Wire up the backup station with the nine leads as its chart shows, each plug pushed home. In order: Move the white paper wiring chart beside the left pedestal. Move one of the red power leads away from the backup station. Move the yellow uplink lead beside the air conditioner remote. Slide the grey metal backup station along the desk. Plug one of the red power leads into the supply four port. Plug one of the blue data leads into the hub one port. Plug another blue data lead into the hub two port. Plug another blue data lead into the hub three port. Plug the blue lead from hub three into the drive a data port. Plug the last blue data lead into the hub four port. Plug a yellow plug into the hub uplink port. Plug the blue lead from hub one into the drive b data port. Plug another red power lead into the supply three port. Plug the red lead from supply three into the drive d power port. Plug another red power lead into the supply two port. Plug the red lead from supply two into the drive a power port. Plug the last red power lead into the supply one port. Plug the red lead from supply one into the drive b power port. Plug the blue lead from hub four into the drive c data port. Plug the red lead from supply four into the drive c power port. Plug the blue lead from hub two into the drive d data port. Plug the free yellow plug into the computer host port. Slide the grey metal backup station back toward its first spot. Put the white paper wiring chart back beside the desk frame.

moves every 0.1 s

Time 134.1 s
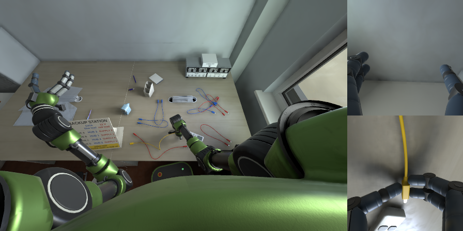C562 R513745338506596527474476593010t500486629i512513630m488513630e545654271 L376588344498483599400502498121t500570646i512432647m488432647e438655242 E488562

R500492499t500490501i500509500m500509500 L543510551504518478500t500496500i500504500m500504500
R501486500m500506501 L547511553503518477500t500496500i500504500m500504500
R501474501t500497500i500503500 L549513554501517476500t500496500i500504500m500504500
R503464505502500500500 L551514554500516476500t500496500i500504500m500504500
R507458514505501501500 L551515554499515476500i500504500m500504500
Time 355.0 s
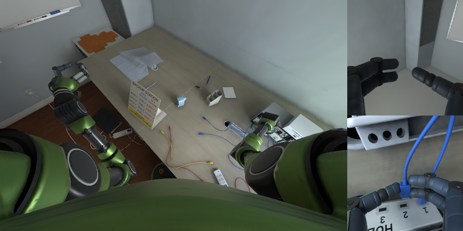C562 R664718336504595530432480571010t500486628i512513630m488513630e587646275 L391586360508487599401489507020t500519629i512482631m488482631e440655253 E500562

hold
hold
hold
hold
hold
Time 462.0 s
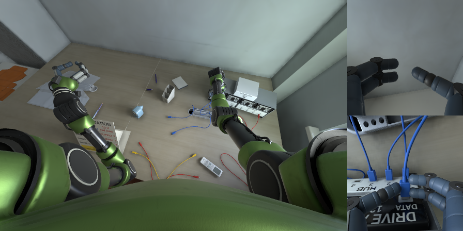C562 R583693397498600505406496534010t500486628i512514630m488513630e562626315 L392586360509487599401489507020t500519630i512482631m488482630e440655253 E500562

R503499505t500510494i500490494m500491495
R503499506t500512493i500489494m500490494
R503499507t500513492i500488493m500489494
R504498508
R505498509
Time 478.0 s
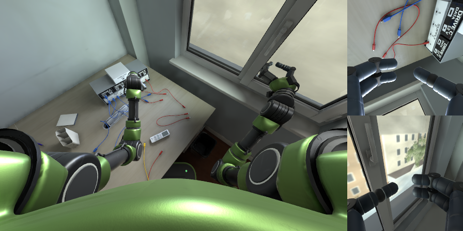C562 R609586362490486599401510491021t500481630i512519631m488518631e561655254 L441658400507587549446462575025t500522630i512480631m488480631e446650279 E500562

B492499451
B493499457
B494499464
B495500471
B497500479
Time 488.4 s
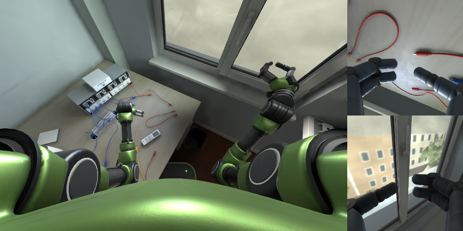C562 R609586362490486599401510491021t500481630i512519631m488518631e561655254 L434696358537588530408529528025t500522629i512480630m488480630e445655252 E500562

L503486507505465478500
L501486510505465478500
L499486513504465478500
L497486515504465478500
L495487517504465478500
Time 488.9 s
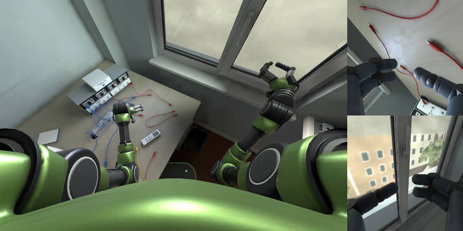C562 R609586362490486599401510491021t500481630i512519631m488518631e562655254 L435690363540571559421559482025t500522629i512480630m488480630e445655251 E500562

L492488518504465478500
L489489519504465477500
L486490519503465477500
L485492519502465477500
L484494519502465478500
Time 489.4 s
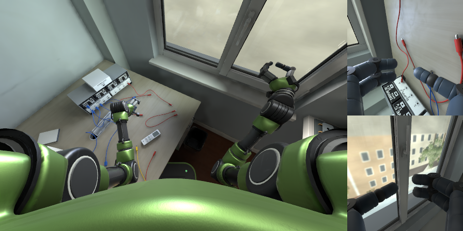C562 R609586362490486599401510491021t500481630i512519631m488518631e562655254 L430685372525556579460580455025t500522629i512480630m488480630e444655254 E500562

L482496519501465478500
L480498518501465478500
L479499517500465477500
L479501515499465477500
L480503513498465478500
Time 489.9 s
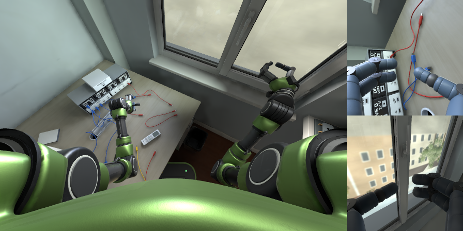C562 R609586362490486599401510491021t500481630i512519631m488518631e562655254 L421684381497551586518585450025t500522629i512480630m488480630e442654260 E500562

L480505512498465478500
L481507510498464478500
L482508509497464478500
L483510507496464479500
L484510505496465479500
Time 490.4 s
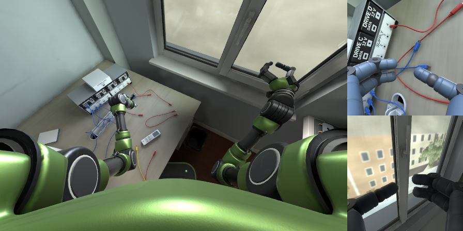C562 R609586362490486599401510491021t500481630i512519631m488518631e562655254 L411688386468561572572566476025t500522629i512480630m488480630e440653268 E500562

L486511504496465479500
L489511502496464479500
L491512501496464479500
L494512500495464479500
L495511501496464480500
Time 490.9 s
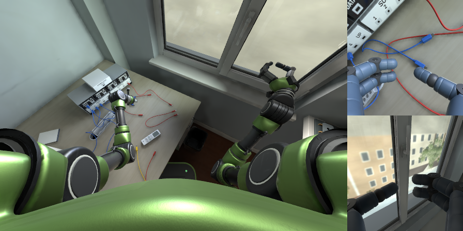C562 R609586362490486599401510491021t500481630i512519631m488518631e562655254 L406694387458578546591538520025t500522629i512480630m488480630e437650275 E500562

L498511501496464480500
L500510501496463480500
L503509501497463480500
L505508502498463481500
L506508503498464482500
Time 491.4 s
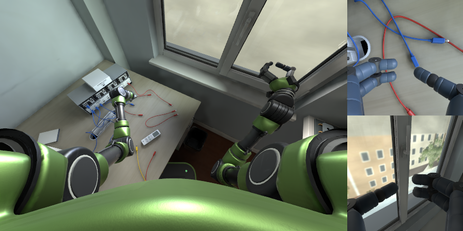C562 R609586362490486599401510491021t500481630i512519631m488518631e562655254 L406699387466592518572514568025t500522629i512480630m488480630e436648282 E500562

L507506505499466482500
L507505506500469484500
L506503507501473486500
L505502505501480490500
L503500503
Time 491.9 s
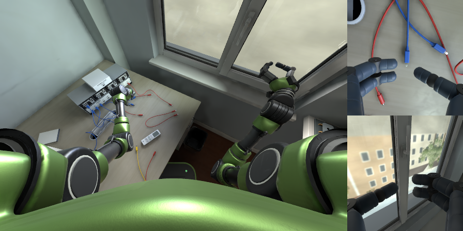C562 R609586362490486599401510491021t500481630i512519631m488518631e562655254 L409702390484599505536501593025t500522629i512480630m488480630e435645287 E500562

hold
hold
hold
L500511499
L500521499
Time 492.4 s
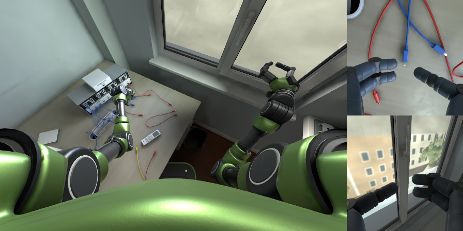C562 R609586362490486599401510491021t500481630i512519631m488518631e562655254 L410704390485599505533500594025t500522629i512480630m488480630e435645287 E500562

L501528499
L501527500
L500523499
L500518499
L500513499
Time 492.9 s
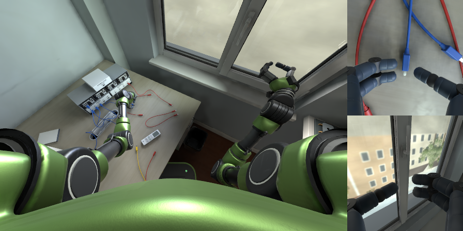C562 R609586362490486599401510491021t500481630i512519631m488518631e562655254 L410715390485599505533500594025t500522629i512480630m488480630e434644288 E500562

L500510499
hold
hold
hold
Lt500496500i500504500m500504500
Lt500495500m500505500
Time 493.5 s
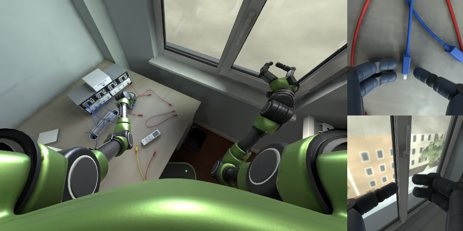C562 R609586362490486599401510491021t500481630i512519631m488518631e562655254 L410717390485599505533500594022t500520629i512482630m488481630e434644289 E500562

Lt500495500i500504500m500505500
Lt500495500i500505500m500505500
Lt500495500m500505500
Lt500495500i500504500m500505500
Lt500495500i500505500m500505500
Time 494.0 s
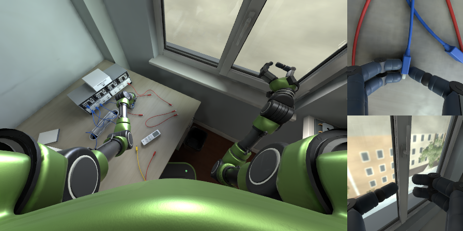C562 R609586362490486599401510491021t500481630i512519631m488518631e562655254 L410717390485599505533500594008t500513629i512487630m488489631e434644289 E500562

Lt500495500m500505500
Lt500499500i500501500m500501500
Lt500498498i500501499m500501499
Lt500495496i500503497m500503497
Lt500494495i500505497m500504497
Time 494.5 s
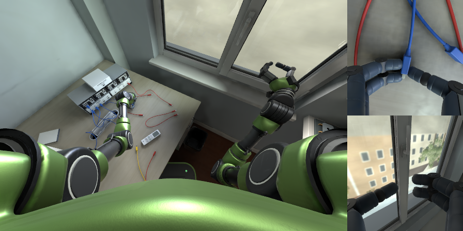C562 R609586362490486599401510491021t500481630i512519631m488518631e562655254 L410717390485599505533500594005t500511629i512488630m488490630e434644289 E500562

Lt500494496
Lm500504498
Lt500495498
hold
hold
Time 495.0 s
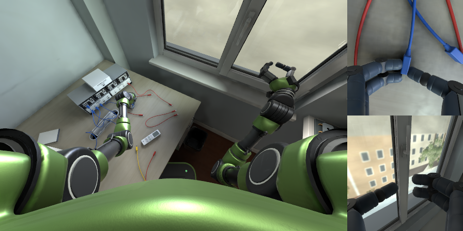C562 R609586362490486599401510491021t500481630i512519631m488518631e562655254 L410717390485599505533500594005t500511629i512488630m488490630e434644289 E500562

R495486506499496500500t500498500i500502500m500502500 L500492499
R488471513497492499500 L500483500
R479456519496488497500 L500468500501500499500
R470450520494484494500 L500455500502500497500
R460446518494481490500 L500441499506499493500
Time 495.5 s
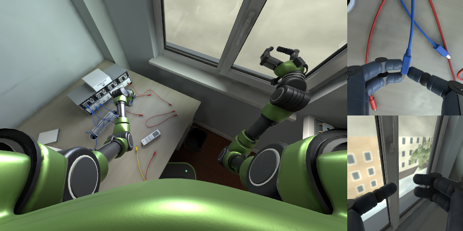C562 R602573368477491597403513478024t500479630i512520631m488520631e571652269 L410707391486599507533498594005t500511629i512488630m488490630e434645287 E500562

R452444513494478486500 L501432498509498488500
R445445507494477482500 L501426498512498483500
R441446502495476479500 L501423498514499480500
R438449498497475476500 L501422499515501478500
R437451494499474474500 L501422499514504478500
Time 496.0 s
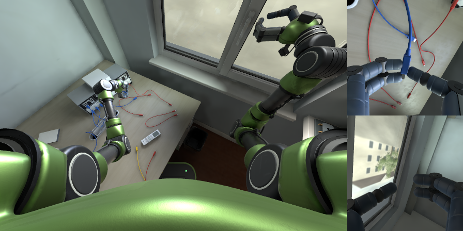C562 R574548371442513580428537442025t500479630i512520631m488520631e585634299 L411671391514595528527470591005t500511629i512488630m488490630e431647282 E500562

R437453490502474472500 L502422500514507479500
R437454486504473470500 L503422500513509479500
R437455483507473469500 L505422501512512480500
R438455482509473469500 L506422501510515481500
R440454481511473470500 L508423502509517482500
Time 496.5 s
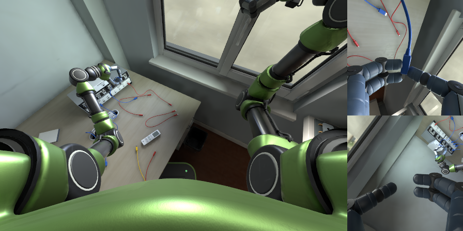C562 R545528364426539555481566427025t500479630i512520631m488520631e586606323 L414636392547580539529445578005t500511629i512488630m488490630e422642288 E500562

R441452481512472471500 L508424502508519482500
R442450481513473473500 L509424503507521482500
R442448482512474475500 L509423503505522483500
R445449483510476476500 L510423503503524482500
R449451484507479477500 L511424503501526482500
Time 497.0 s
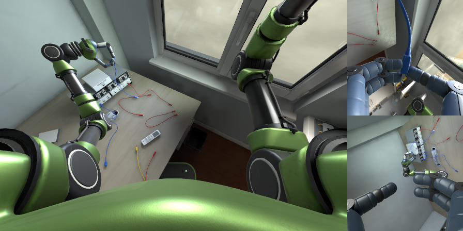C562 R519506356430562534539574444025t500479630i512520631m488520631e570573339 L420601393577559523535430562005t500511629i512488630m488490630e410626303 E500562

R458458485503484479500 L511424504499527480500
R468465485500488481500 L512424504498527479500
R482478489499494487500 L513424504495527478500
L515425503494527478500
R501497497500500499500 L518430501494525481500
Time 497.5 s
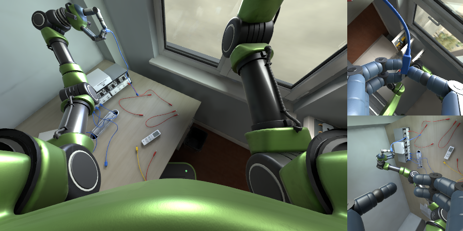C562 R508495352441577525561563452025t500479630i512520631m488520631e553548339 L425567394594530483535421551005t500511629i512488630m488490630e405597321 E500562

L521437498495523485500
L525445493497519492500
L527452489501517498500
L529458486504514502500
L531461484507513503500
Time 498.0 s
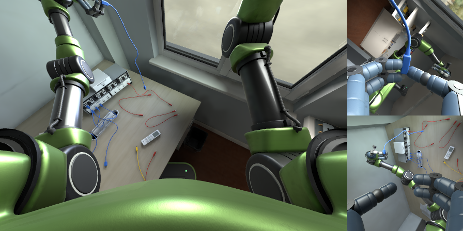C562 R508495351441576525561563452025t500479630i512520631m488520631e552548339 L435545391588522458540419542005t500511629i512488630m488490630e410574331 E500562

L534463482510512504500
R502500499 L537464480514511505500
L542465476518510506500
L545466473521509506500
L547466469522509505500
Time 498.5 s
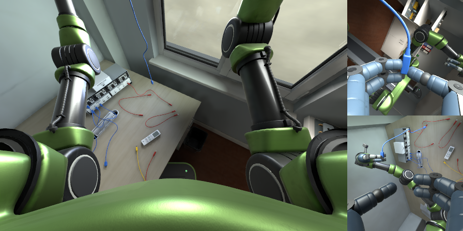C562 R508496352441576525561563451025t500479630i512520631m488520631e552549339 L451530383578540451552416515005t500511629i512488630m488490630e420566335 E500562

L549466468522508503500
L550466466522506502500i500506497
L550465466521505500500
L549466466519504498500
L547468467517503497500
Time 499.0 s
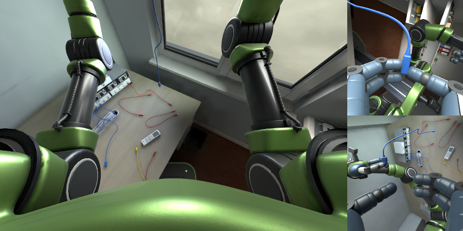C562 R508495351441576525561563451025t500479630i512520631m488520631e552549339 L473515369572557460555419482005t500511629i512488630m488490630e432563338 E500562

L543472468514502496500
L539476470511502496500
L534484475508503497500
L529492480505505498500
L525498483504506499500
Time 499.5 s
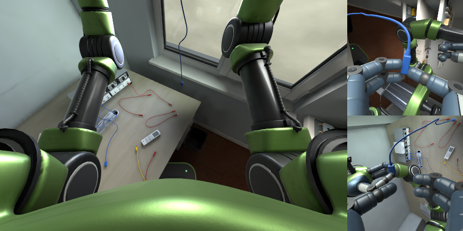C562 R508495352441576525561563451025t500479630i512520631m488520631e552549339 L491506357572561467551421466005t500511629i512488630m488490630e443561339 E500562

L522500483503506500500
L521500483503506500500
L518499484503505500500
L512499488
hold
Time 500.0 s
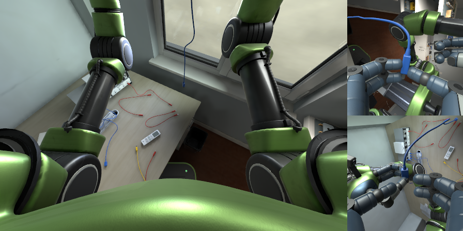C562 R508496352441576525561563451025t500479630i512520631m488520631e552549339 L499506351570562464548423458005t500511629i512488630m488490630e450562339 E500562

L501499497
hold
hold
hold
hold
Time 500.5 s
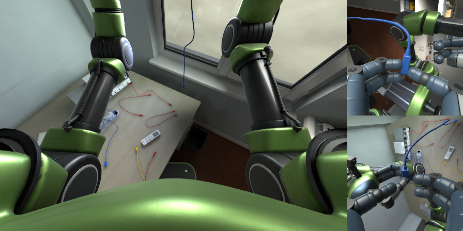C562 R508496352441576525561563451025t500479630i512520631m488520631e552549339 L500506351570562464547423458005t500511629i512488630m488490630e451562339 E500562

R501499497
R501500496 L500499497
hold
hold
L500500498
